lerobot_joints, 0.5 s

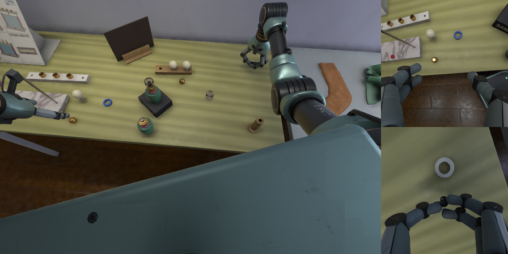R joints 44 23 56 16 -100 125, 608 -444 46, 2 -2 -100, -74 -67 0, 2, tips 0 -12 130, 12 11 132, -12 2 128. L joints 9 56 133 55 -98 95, 464 339 203, 43 -3 -90, -46 -87 -19, 82, tips 0 50 145, 12 -49 146, -12 -49 146. Torso joints 672. Base. Camera 112 -15 630, 40 -11 -91, -26 -97 0
{"right_j1.pos": 43.5, "right_j2.pos": 22.7, "right_j3.pos": 56.1, "right_j4.pos": 15.6, "right_j5.pos": -100.0, "right_j6.pos": 124.9, "right_grip.pos": 1, "right_thumb_x.pos": 0.0, "right_thumb_y.pos": -12.1, "right_thumb_z.pos": 130.2, "right_index_x.pos": 11.5, "right_index_y.pos": 10.7, "right_index_z.pos": 131.7, "right_middle_x.pos": -11.5, "right_middle_y.pos": 2.4, "right_middle_z.pos": 128.1, "left_j1.pos": 9.1, "left_j2.pos": 56.4, "left_j3.pos": 132.5, "left_j4.pos": 55.2, "left_j5.pos": -97.8, "left_j6.pos": 95.2, "left_grip.pos": 65, "left_thumb_x.pos": 0.0, "left_thumb_y.pos": 50.5, "left_thumb_z.pos": 145.3, "left_index_x.pos": 11.5, "left_index_y.pos": -48.9, "left_index_z.pos": 146.3, "left_middle_x.pos": -11.5, "left_middle_y.pos": -48.9, "left_middle_z.pos": 146.2, "t1.pos": 671.9, "forward.pos": 0.0, "left.pos": 0.0, "turn_left.pos": 0.0}

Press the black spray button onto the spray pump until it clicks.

{"right_j1.pos": 36.0, "right_j2.pos": 26.4, "right_j3.pos": 77.8, "right_j4.pos": 18.6, "right_j5.pos": -106.8, "right_j6.pos": 98.2, "right_grip.pos": 0, "right_thumb_x.pos": 0.0, "right_thumb_y.pos": -5.7, "right_thumb_z.pos": 126.5, "right_index_x.pos": 11.5, "right_index_y.pos": 2.3, "right_index_z.pos": 127.8, "right_middle_x.pos": -11.5, "right_middle_y.pos": 2.3, "right_middle_z.pos": 128.2, "left_j1.pos": 9.2, "left_j2.pos": 56.3, "left_j3.pos": 132.5, "left_j4.pos": 55.2, "left_j5.pos": -97.9, "left_j6.pos": 95.1, "left_grip.pos": 65, "left_thumb_x.pos": 0.0, "left_thumb_y.pos": 50.4, "left_thumb_z.pos": 145.4, "left_index_x.pos": 11.5, "left_index_y.pos": -49.2, "left_index_z.pos": 146.2, "left_middle_x.pos": -11.5, "left_middle_y.pos": -49.2, "left_middle_z.pos": 146.1, "t1.pos": 671.9, "forward.pos": 0.0, "left.pos": -0.1, "turn_left.pos": 0.0}
